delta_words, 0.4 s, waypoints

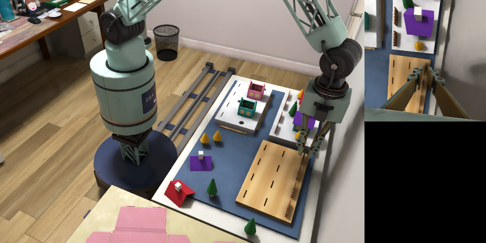R 411 750 722, 0 100 0, 89 0 -46, 16. Camera 1629, 0 66 75, 100 0 0

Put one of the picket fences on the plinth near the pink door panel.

R down 22 tipaway 0 close 1
